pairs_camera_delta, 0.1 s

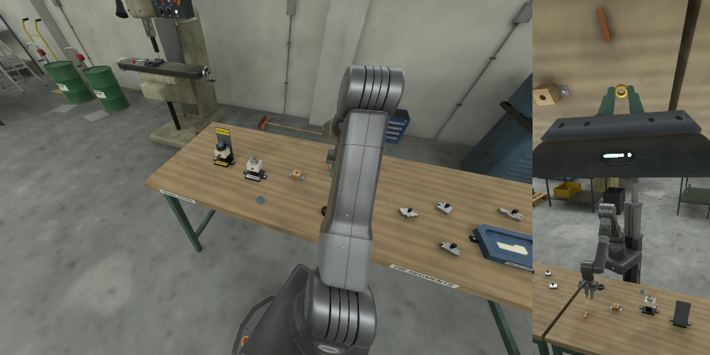R 319 -13 893, 1 71 70, 94 24 -25, 22. Base. Camera 1531, 0 -71 -70

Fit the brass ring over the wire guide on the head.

position x=-47 y=-22 z=-11 rotation rx=-0.1 ry=-0.1 rz=+0.1 grip=-22 | base forward=+0 left=+0 turn_left=+0.0
